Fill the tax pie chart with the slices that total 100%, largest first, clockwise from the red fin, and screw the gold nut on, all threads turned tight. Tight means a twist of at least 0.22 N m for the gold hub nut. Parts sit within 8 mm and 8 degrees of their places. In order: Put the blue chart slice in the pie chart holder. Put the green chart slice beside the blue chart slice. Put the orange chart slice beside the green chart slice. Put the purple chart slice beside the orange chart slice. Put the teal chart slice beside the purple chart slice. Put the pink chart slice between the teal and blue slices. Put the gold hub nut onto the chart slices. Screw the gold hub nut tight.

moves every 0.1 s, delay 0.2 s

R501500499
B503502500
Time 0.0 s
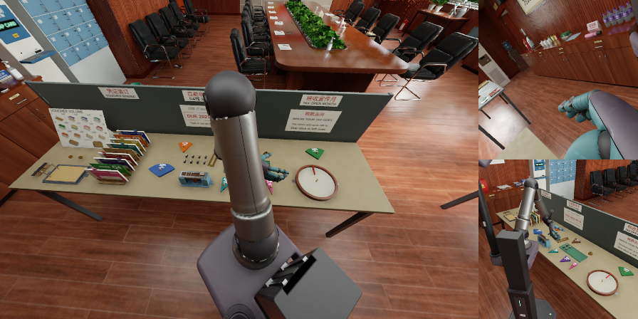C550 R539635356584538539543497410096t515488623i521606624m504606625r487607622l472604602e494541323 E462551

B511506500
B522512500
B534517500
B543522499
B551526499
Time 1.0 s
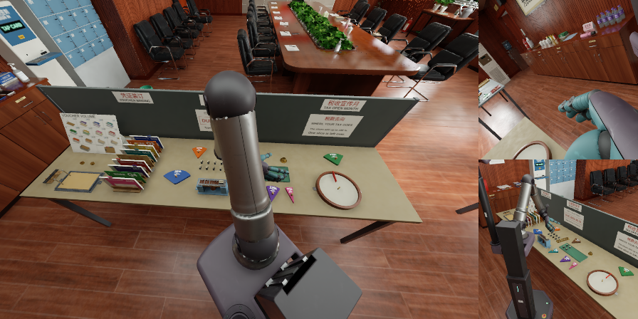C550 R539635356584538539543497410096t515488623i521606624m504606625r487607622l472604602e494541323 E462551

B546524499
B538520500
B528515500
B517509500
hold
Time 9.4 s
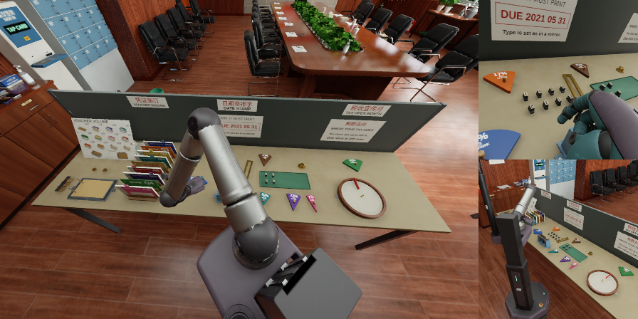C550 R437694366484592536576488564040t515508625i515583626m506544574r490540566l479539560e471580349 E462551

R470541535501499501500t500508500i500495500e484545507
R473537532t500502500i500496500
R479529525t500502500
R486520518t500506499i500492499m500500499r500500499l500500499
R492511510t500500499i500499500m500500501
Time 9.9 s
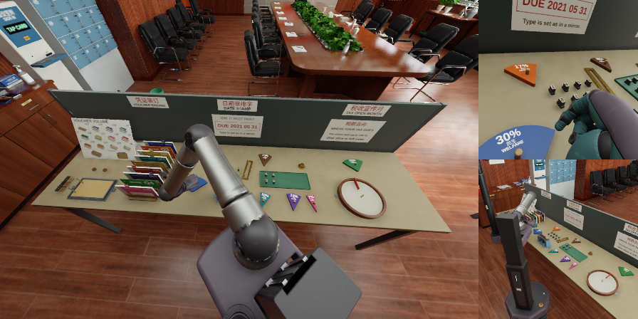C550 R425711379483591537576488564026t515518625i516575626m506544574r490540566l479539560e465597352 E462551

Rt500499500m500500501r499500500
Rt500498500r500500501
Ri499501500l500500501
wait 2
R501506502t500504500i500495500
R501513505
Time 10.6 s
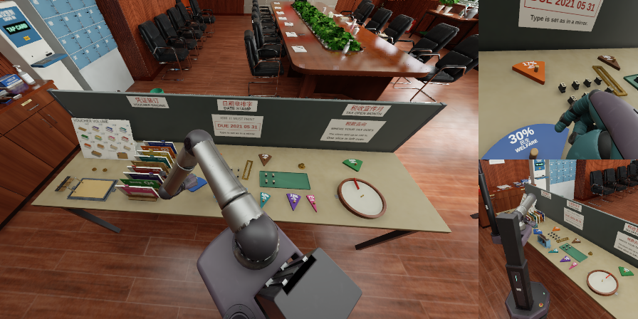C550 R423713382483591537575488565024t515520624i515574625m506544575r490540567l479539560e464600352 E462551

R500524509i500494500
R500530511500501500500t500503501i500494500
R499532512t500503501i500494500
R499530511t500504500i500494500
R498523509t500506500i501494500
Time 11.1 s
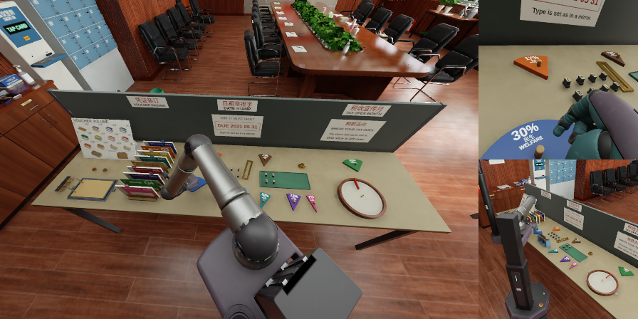C550 R422723385483591537576488564015t515525625i515565626m506544575r490540567l479539560e462608352 E462551

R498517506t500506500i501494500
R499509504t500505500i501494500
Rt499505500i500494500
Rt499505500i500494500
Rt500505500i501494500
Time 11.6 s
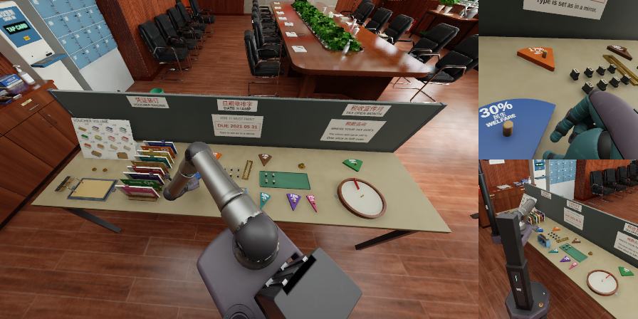C550 R421730388483591537576488564003t515532625i516556626m506544575r490540567l479539560e461615351 E462551

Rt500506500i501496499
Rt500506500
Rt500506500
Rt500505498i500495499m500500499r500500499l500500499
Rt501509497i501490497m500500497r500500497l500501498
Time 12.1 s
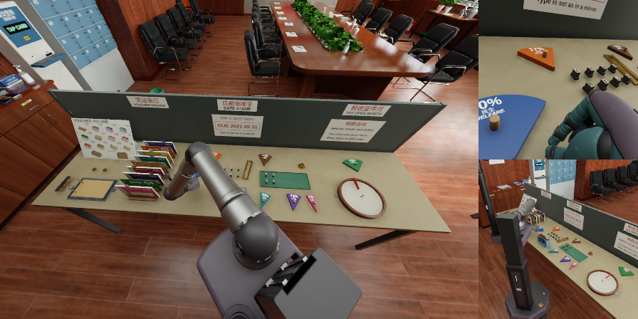C550 R421730388483591537576488564000t515540625i517552626m506544575r490540567l479539560e461615351 E462551

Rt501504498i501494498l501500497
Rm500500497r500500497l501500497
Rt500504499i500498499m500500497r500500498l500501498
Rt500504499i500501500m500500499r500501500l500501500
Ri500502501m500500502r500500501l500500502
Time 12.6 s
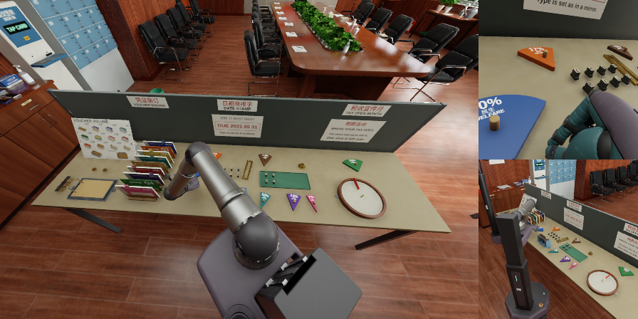C550 R421730388483591537576488564000t514538625i517549625m506544570r490540563l479540556e461615351 E462551

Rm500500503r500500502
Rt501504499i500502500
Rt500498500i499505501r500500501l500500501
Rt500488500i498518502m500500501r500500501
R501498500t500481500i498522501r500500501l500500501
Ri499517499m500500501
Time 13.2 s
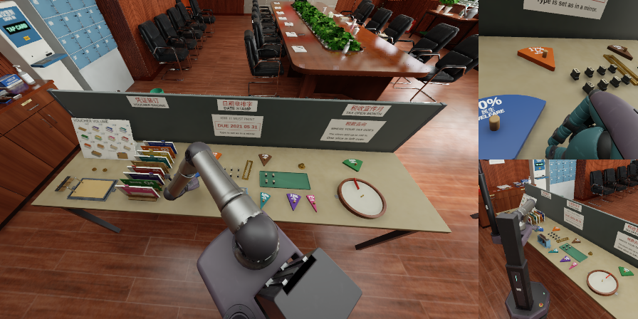C550 R421730388483591537576488564000t514536625i516554626m506544573r490540565l479539559e461615351 E462551

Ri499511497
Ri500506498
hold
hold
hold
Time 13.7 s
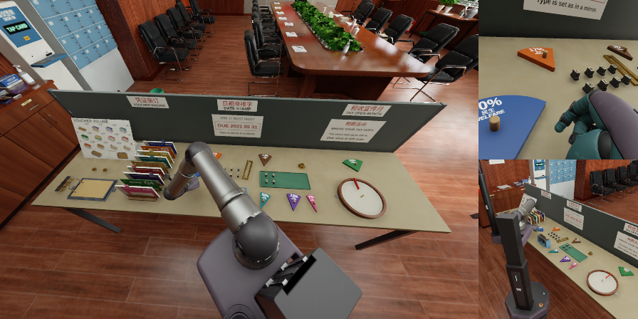C550 R421729388483591537576488564025t514519625i515574625m506544574r490540566l478539559e461615351 E462551

hold
R502495499
R502491499
R502483499
R502478497
R503474493
R505475490
R506481488500499500500
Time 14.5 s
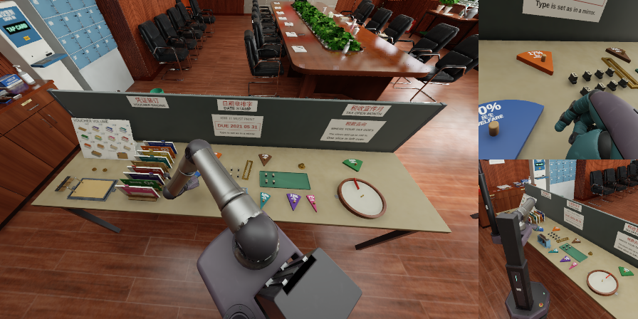C550 R422724388483591537576488564025t514519625i515574625m506544574r490540566l478539559e462609352 E462551

R506489489
R504495492
hold
hold
hold
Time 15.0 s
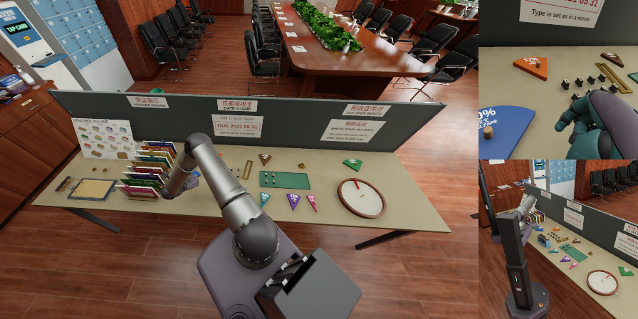C550 R423718384483591537575488565025t514519625i515574625m506544574r490540566l478539559e463604352 E462551

R498496504500498500500
R495493510500495500500
R488490521501490501500
R482491529501485501500
R478496535501482501500
R477502536501481500500
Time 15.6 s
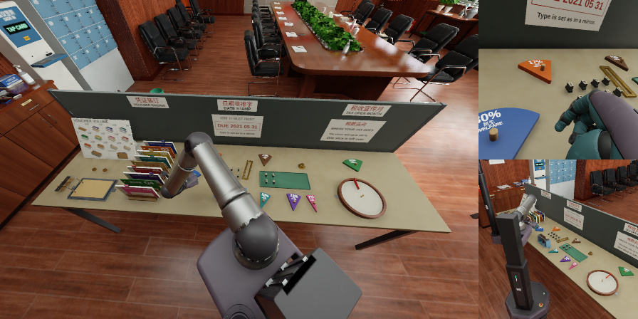C550 R421716388480591536571488569025t514519625i515574625m506544574r490540566l478539559e464602352 E462551

R481507531501483500500
R486508522501487501500
R493506512
R497503505500497501500
hold
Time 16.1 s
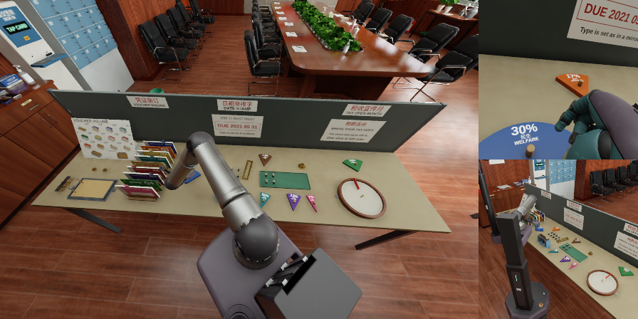C550 R412718400472591531553487584025t514519625i515574625m506544574r490540566l478539559e465605353 E462551

hold
hold
R499506502t501508499i500497500
R497514504
R494523507i499497501
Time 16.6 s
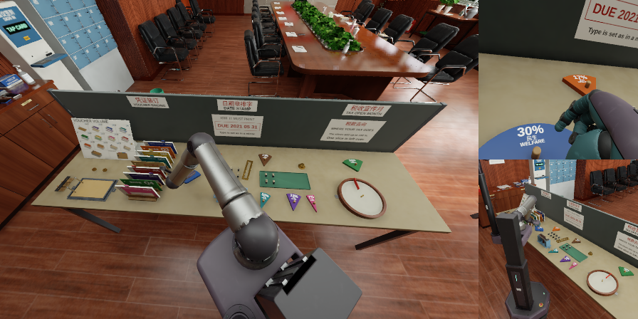C550 R411719401471591531552488584023t515521625i515574625m506544574r490540566l478539559e465605353 E462551

R493527508t500504500i500497500
R493524508i500496500
R495519506t500503500i500494500
R498511504t500503500
Rt500503500i500495500
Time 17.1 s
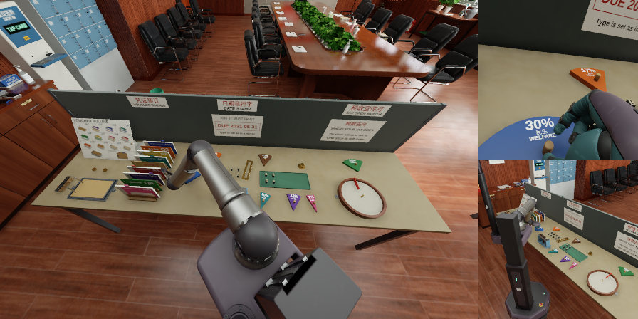C550 R408729404471591531552488584012t516529624i515568625m506544574r490540566l478539559e462616352 E462551

Rt499503500i500494500
R501499500t499503500i500494500
Rt499504500i500494500
Rt500504500i501494500
Rt500499500i501494500
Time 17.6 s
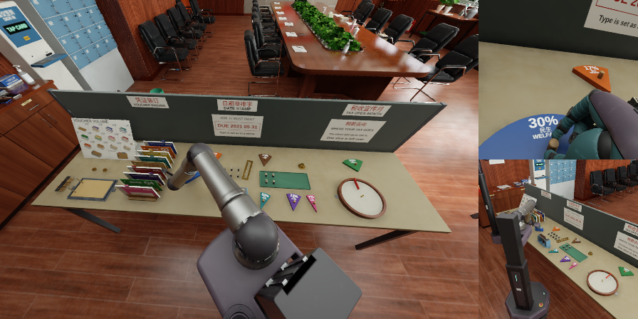C550 R408730404471591531552488584004t515533624i515560626m506544574r490540566l478539559e462617352 E462551

Rt501504499i501495498
Rt501509497i501491496m500500497r500500498l501500498
Rt502515495i502489495r500500497
Rm500500497l501500497
Rt501513496i502488496m500500497r500500497
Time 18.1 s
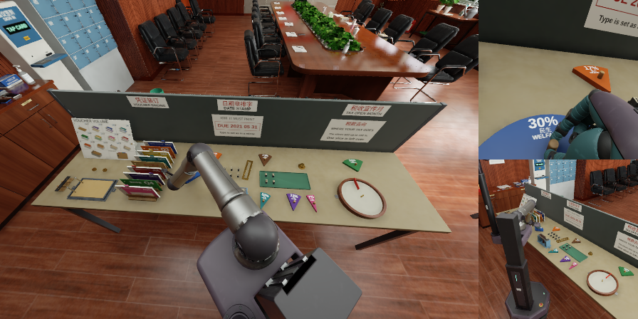C550 R408730404471591531552488584001t515534624i516557625m506544572r490540564l479539558e462617352 E462551

Rm500500497r500500497l500500498
Rm500500497l500500498
Rm500500497r500500497l500500498
hold
R501498499m500500497r499501497l500501498
hold
Rm500500497l500501498
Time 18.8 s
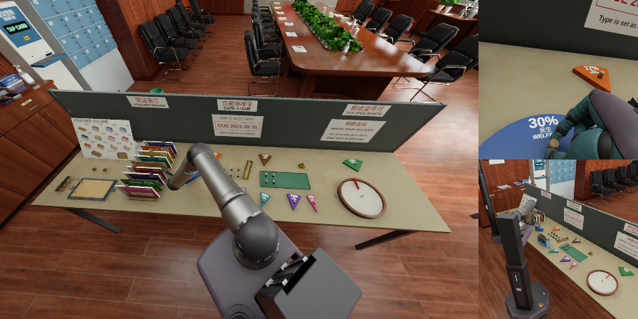C550 R408730404471591531552488584001t515535624i516557625m506544566r490540558l479540553e462617352 E462551

hold
Rm500501498r500501499l500501499
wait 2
R501492500t502513496r500502499e502497502
R501484500
R501471500
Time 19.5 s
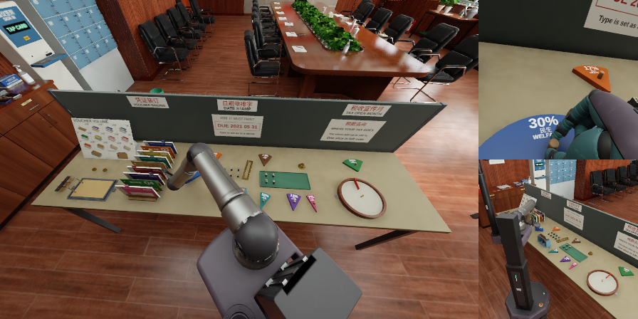C550 R408730404471591531552488584002t515535624i516557625m506545563r490542556l478542551e462617352 E462551

R501460499
R501453500
R502452500
R502459500
R501468499
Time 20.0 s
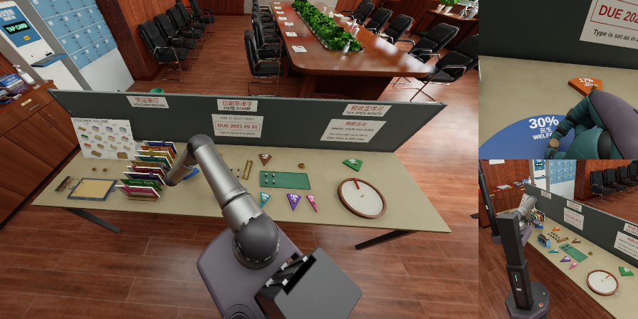C550 R408715404471591531552488584002t515535624i516557626m506545563r490543556l478542551e465604353 E462551

R501481499
hold
hold
hold
hold
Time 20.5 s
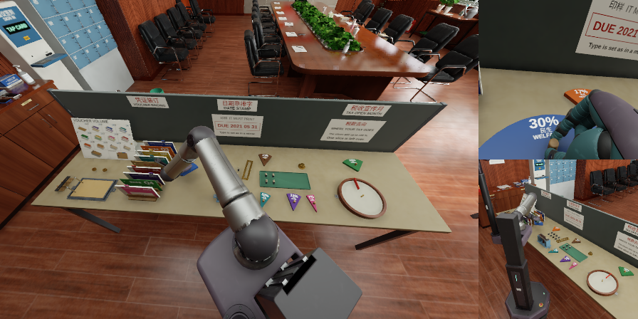C550 R408707404471591531552488584002t515535624i516557626m506545563r490543556l478542551e467597353 E462551

B497496494
B492490483
R503498500500500500500 B486483470
B481477459
B475471448
B471466439
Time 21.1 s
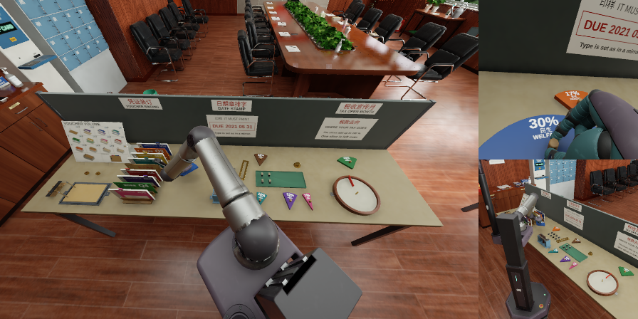C550 R409707404472591531552488584002t515535624i516557626m506545563r490543556l478542551e471597354 E462551

B467463432
B464460427
B462458423
B462457421
R501499500 B462458421
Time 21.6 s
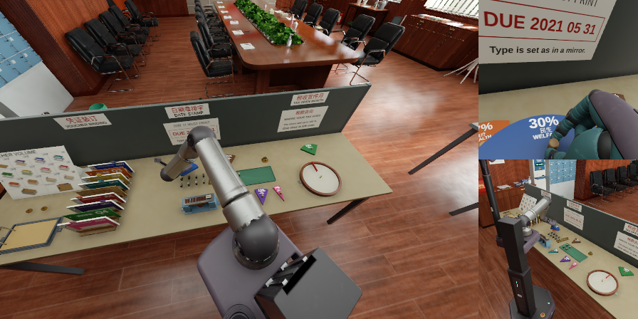C550 R408707404472591531552488584002t515535624i516557626m506545563r490543556l478542551e473597354 E462551

B463459424
B465461428
B468465434
B472469442
B478474452
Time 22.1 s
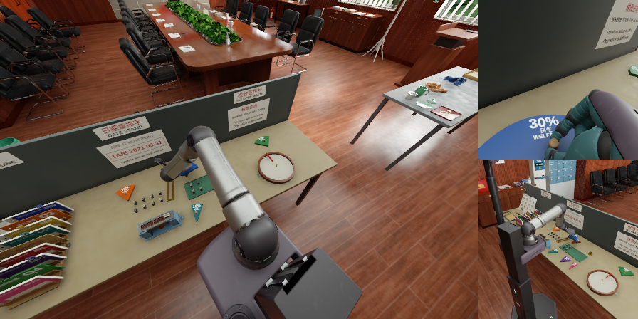C550 R408707404471591531552488584002t515535624i516557626m506545563r490543556l478542551e471597354 E462551

B483479463
B489486475
B494493487
hold
hold
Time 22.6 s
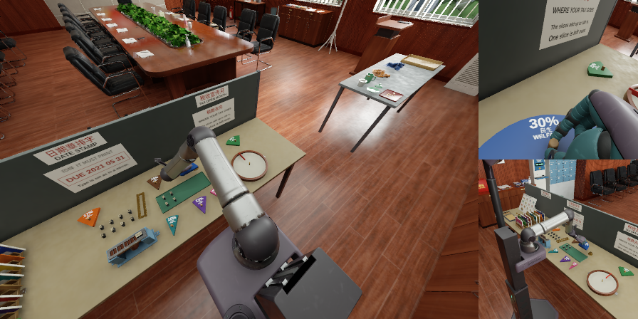C550 R407707404471591531552488585002t515535624i516557626m506545563r490543556l478542551e466598353 E462551

hold
hold
hold
E503500
E520500
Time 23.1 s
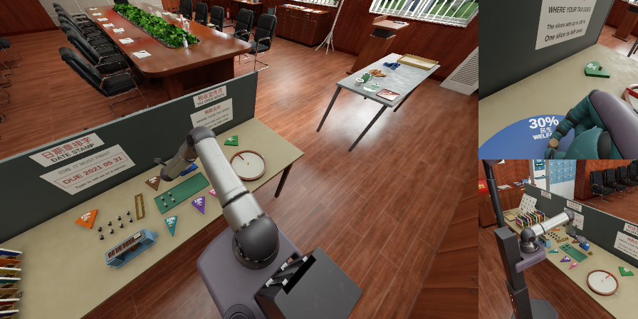C550 R408707404471591531552488584002t515535624i516557626m506545563r490543556l478542551e467597353 E462551

E550500
E584500
R501499499 E612500
E626500
E623500
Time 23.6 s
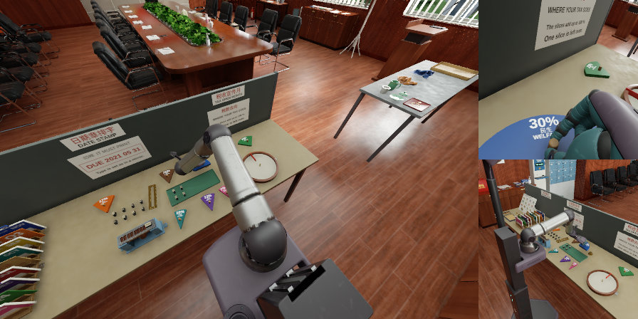C550 R448707420479591536569488571002t515535624i516557626m506545563r490543556l478542551e494597357 E475551

E603500
E569500
hold
hold
hold
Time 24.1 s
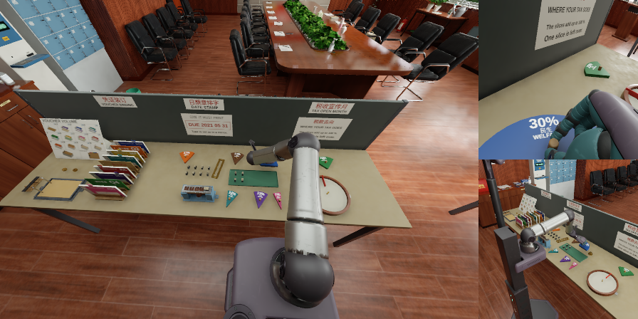C550 R553707419501591542596488524002t515535624i516557626m506545563r490543556l478542551e559597341 E506551

hold
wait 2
R506496496
R513493492500501500500
R527489485500503500500
R539486479501505500500
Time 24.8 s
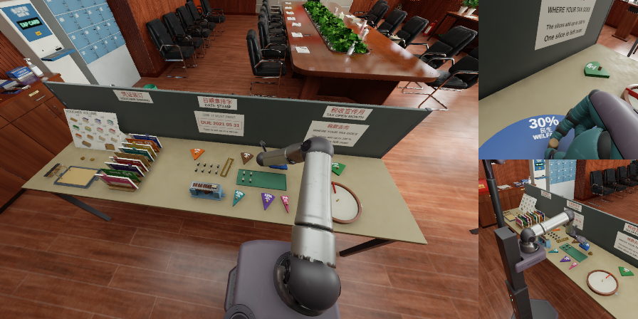C550 R559706417502591542597488521002t515535624i516557626m506545563r490543556l478542551e564596339 E508551

R551484473501506500500
R557484469501506499500
R561485467500507499500
R563487466500507499500
R563490466501507499500
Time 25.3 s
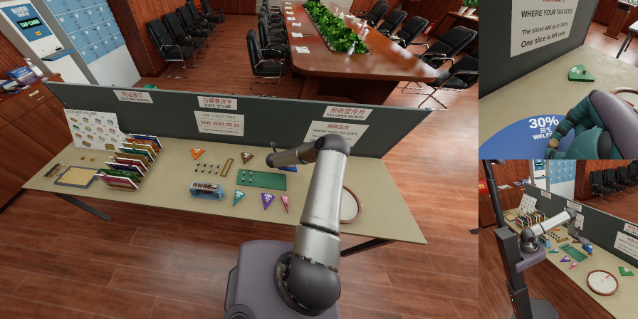C550 R577701408506590543598487514002t515535624i516557626m506545563r490543556l478542551e573587333 E508551

R563492465501507499500e531487477
R563495465501508499500
R564496465500508499500
R564498465500508499500
R563500465500507499500
